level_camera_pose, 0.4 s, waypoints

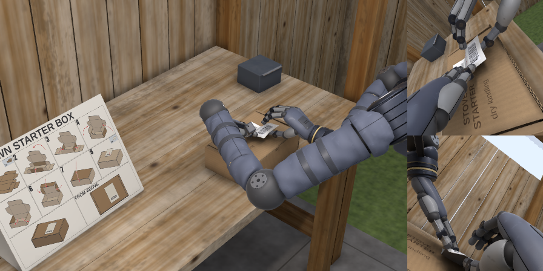R 201 1056 1543, -70 53 49, -40 -85 35, 21, tips 15 28 125, 21 64 125, 4 64 126, -13 65 121, -28 66 109. L 96 1115 1496, -1 100 2, -49 1 -87, 30, tips 56 -104 75, 27 -143 96, 4 -155 100, -17 -145 98, -39 -120 89. Base. Camera 1180, 0 58 82, 100 -1 0
R550764636430553549460415535021t500500500i500500500m500500500r500500500l500500500 L524779624499600502451501413030t500500500i500500500m500500500r500500500l500500500 B500500500

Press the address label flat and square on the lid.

R552764635430553549460415535021t499500499l501499500 L524780623498600498452497413016m499515514l499498497
